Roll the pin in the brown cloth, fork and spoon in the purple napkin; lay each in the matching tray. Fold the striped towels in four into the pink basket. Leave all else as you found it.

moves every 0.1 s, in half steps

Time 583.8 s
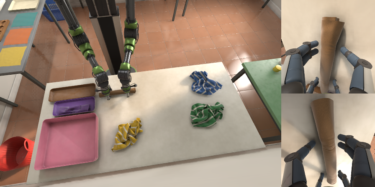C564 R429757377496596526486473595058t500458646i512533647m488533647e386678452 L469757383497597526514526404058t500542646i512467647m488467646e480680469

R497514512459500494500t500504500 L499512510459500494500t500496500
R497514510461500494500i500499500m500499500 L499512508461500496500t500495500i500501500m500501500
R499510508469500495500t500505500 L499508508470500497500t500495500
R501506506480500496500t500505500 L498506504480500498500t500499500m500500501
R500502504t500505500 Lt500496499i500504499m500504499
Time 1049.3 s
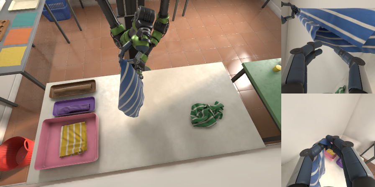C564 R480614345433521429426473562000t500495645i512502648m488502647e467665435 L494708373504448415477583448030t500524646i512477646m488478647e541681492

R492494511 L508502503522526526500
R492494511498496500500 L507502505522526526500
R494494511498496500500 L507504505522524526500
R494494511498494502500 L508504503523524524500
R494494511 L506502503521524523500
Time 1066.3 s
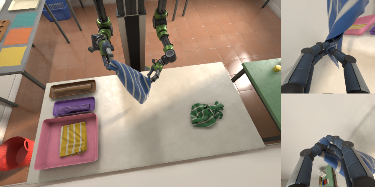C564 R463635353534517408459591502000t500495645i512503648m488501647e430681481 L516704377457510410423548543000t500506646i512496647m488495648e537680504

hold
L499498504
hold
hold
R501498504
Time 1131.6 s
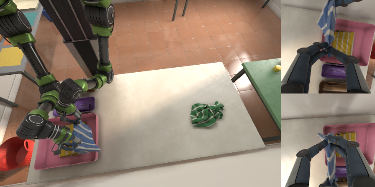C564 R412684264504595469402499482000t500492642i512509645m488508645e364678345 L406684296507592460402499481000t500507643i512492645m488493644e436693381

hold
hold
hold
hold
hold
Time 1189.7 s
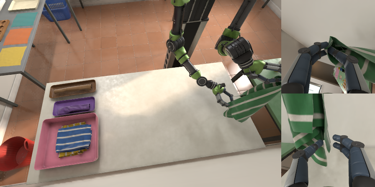C564 R649713335537497407407500463024t500479646i512520646m488520646e563681443 L656626329581485443501597476000t500505642i512493645m488493645e643668427

hold
Rt500505500i500496500m500496500
Ri500495500
Rt500506500m500496500
Rt500506500i500495500m500495500
Rt500505500i500495500
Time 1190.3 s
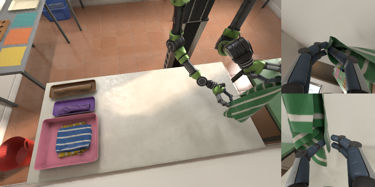C564 R649713335537497407407500463013t500485646i512515646m488516646e563681443 L656626329581485443501597476000t500505642i512493645m488493645e643668427

Rt500506500i500495500m500495500
Rt500506500i500495500m500495500
Rt500506500i500495500m500495500
Rt500505500i500495500m500495500
Rt500506500i500495500m500495500
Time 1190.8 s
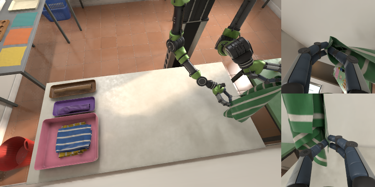C564 R649713335537497407407500463000t500493646i512508647m488509647e563681443 L656626329581485443501597476000t500505642i512493645m488493645e643668427

Rt500506500i500495500m500495500
Ri500494500m500494500
Rt500503499i500493499m500493499
Rt500505498i500495499m500494499
Rt500512495i500491496m500492496
Rt500518491i500487494m500488494
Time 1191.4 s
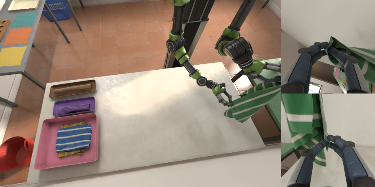C564 R649713335537497407407500463000t500494648i512506648m488506648e563681443 L656626329581485443501597476000t500505642i512493645m488493645e643668427

Rt500522487i500483491m500484491
Rm500484492
Rt500521488
Rt500520489
hold
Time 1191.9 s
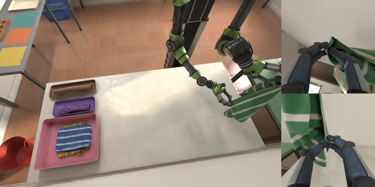C564 R649713335537497407407500463000t500496646i512505647m488506647e563681443 L656626329581485443501597476000t500505642i512493645m488493645e643668427

hold
hold
hold
R493498503500500502500 L501500504498504502500
R488498502499498506500 L503502505495510503500
R475498502498498510500 L505506507493520505500
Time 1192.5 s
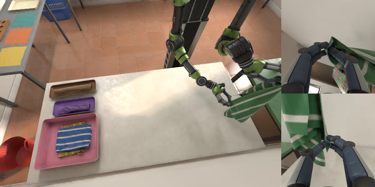C564 R648713335538498407407498462000t500496646i512505647m488506647e562681443 L657626329579486441499597475000t500505642i512493645m488493645e643669428

R467496501498498514500 L507506507491530507500
R461494502497498516500 L509510510489534506500
R457494501497498518500 L508510512489536506500
R455492501495498519500 L506512513491536507500
R455490501495498519500 L506512511493536507500
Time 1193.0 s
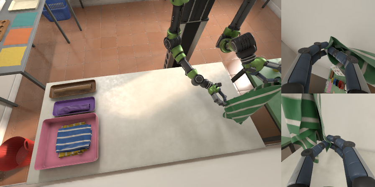C564 R639712335540500408409486461000t500496646i512505647m488506647e558681448 L658628330563485424487594470000t500505642i512493645m488493645e650675438

R453488500495498519500 L506514511493534507500
R453488500497500520500 L506514511494530509500
R453486500494500521500 L506516513494528509500
R455484501494500521500 L506516513497528508500
R455484503494502523500 L506516513497528508500
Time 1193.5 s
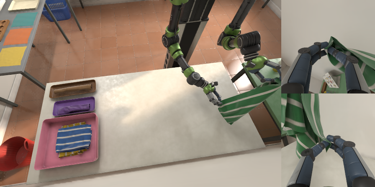C564 R630709334540503408413471461000t500496646i512505647m488506647e555681453 L658632332546485412475592471000t500505642i512493645m488493645e657679448

R455482503494502523500 L506516513499526508500
R453482502494502523500 L506518513500524510500
R453480500494502523500 L506520513500524510500
R453482500494502525500 L504520513500524510500
R453480500492502525500 L504520513500522510500
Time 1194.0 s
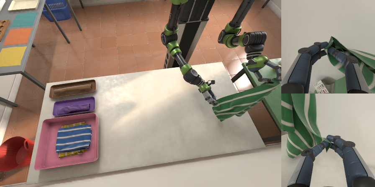C564 R620706334538506408419454463000t500496646i512505647m488506647e553681458 L659636334530488406463590476000t500505642i512493645m488493645e662680457

R453480500492502525500 L504520513502522511500
R453480502492504525500 L506520513502522511500
R453478502491502527500 L504520515502522511500
R453476500489502527500 L504522515504520511500
R451474500489502527500 L504524515504520511500
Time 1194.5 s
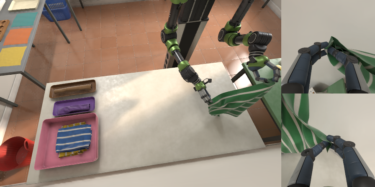C564 R611702334536507407428439467000t500496646i512505647m488506647e552681463 L660640336517491402454587484000t500505642i512493645m488493645e664681463

R451474502489502527500 L504526515506522513500
R451470502491502529500 L504526515506522513500
R453466502491502529500 L504526515506522513500
R451460500493502527500 L504528515506524513500
R451458500493502527500 L503530517508524513500
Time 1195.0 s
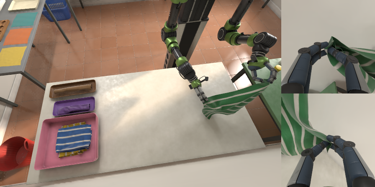C564 R600695334533508406443422473000t500496646i512504647m488506647e552680466 L660647339500497400444582498000t500505642i512493645m488493645e665681467

R451454500493502527500 L503532517508526513500
R451452502493500527500 L503532519508526515500
R451450502493500527500 L503534519508528515500
R451448502493502527500 L503536519507528517500
R451444502495502528500 L503536519507530519500
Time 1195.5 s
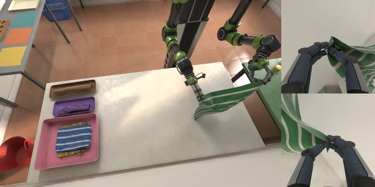C564 R589685334531511406460411477000t500496646i512504647m488506647e554680467 L660655342481502402436575514000t500505642i512493645m488493645e665681469

R451442502496502526500 L505538519507532521500
R451440500496502526500 L505538521504534523500t500490495
R451440502496500526500 L505538521504536525500
R453440502496500526500 L503538519504536527500
R453442502496500524500 L503536519504536527500
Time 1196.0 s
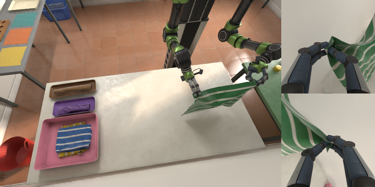C564 R579672334529514405477405479000t500496646i512504647m488506647e555681464 L661663346456500410429562534000t500505642i512493645m488493645e666681466

R461452502497500518500 L502530514502530525500
R471464501498500514500 L502522512501522520500
R484478501 L501512508500514512500
hold
hold
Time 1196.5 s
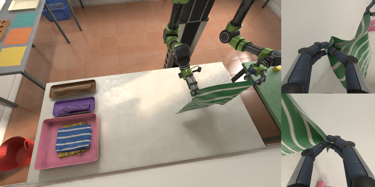C564 R574667334528515405485403480000t500496646i512504647m488506647e556681460 L661667348445495417428554544000t500505642i512493645m488493645e668681463

hold
hold
hold
hold
hold
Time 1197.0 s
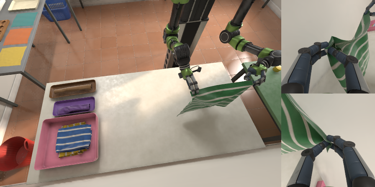C564 R574667334528515405485403480000t500496646i512504647m488506647e556681460 L661667348445495417428554544000t500505642i512493645m488493645e668681463

hold
hold
hold
hold
hold
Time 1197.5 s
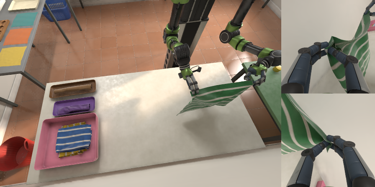C564 R574667334528515405485403480000t500496646i512504647m488506647e556681460 L661667348445495417428554544000t500505642i512493645m488493645e668681463

hold
hold
hold
hold
hold
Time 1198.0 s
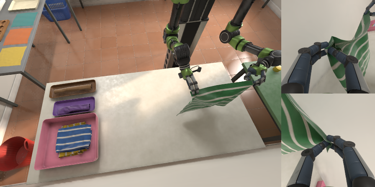C564 R574667334528515405485403480000t500496646i512504647m488506647e556681460 L661667348445495417428554544000t500505642i512493645m488493645e668681463

hold
hold
R498498502
R494498501
R492498501 L502500502
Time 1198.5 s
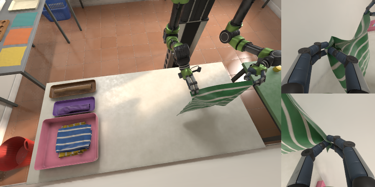C564 R574667334528515405485403480000t500496646i512504647m488506647e556681460 L661667348445495417428554544000t500505642i512493645m488493645e668681463

R492500501
R491500503
R489500502 L501498504
R489498502
R490498500 L503498505
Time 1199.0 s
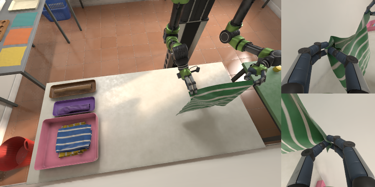C564 R572667334528515405485403480000t500496646i512504647m488506647e556681460 L661667348445495417428554544000t500505642i512493645m488493645e668681463

R492498501
R492500501
R492498501 L502498502
R490498500 L502498502
R490498500
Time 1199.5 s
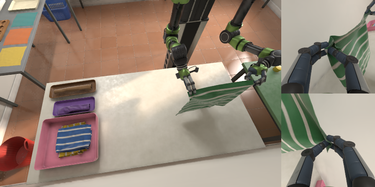C564 R570667333528515405485403480000t500496646i512504647m488506647e556681459 L662667348445495417428554544000t500505642i512493645m488493645e668681463

R490500500 L502498502
R492500501 L504500503
R491498503
R491498503
R490498500 L501498504
